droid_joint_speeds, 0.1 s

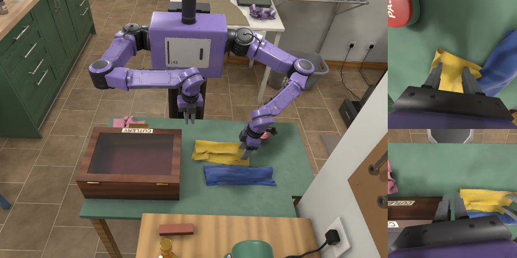R joints 89 19 95 106 -50 -116 115, 403 17 123, 0 0 -100, -18 98 0, 15. L joints 67 64 104 108 -66 -95 -19, 479 252 17, 1 -17 -99, 100 1 1, 48. Torso joints 747. Base. Camera 1200 9 931, -68 2 -73, -1 100 4

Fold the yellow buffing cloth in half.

[0.00, -0.01, 0.00, 0.00, 0.00, 0.00, 0.00, 0.84, 0.04, 0.06, -0.05, 0.03, -0.01, -0.09, 0.11, 0.49, 0.000, 0.000, 0.000, 0.00]
